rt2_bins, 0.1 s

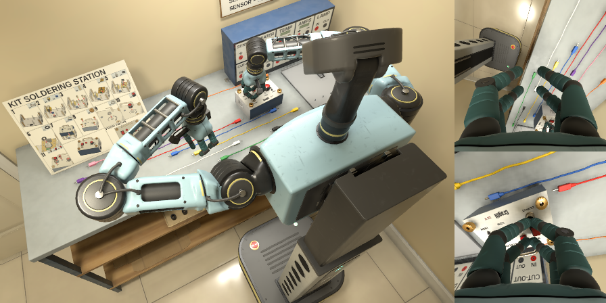R 514 -58 102, 14 -3 -99, 24 97 0, 0, tips 18 -5 131, 19 7 132, -19 6 131, -19 -7 131. L 295 240 220, 0 0 -100, 94 34 0, 21, tips 18 18 131, 19 -19 131, -19 -19 131, -19 19 131. Base. Camera -211 353 963, 51 -20 -84, -43 -90 -5

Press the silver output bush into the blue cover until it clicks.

0 128 128 127 128 128 128 255 128 128 128 128 128 128 128 128 128 128 128 128 128 128 128 128 128 128 206 128 128 128 128 128 128 128 128 128 128 128 128 128 128 128
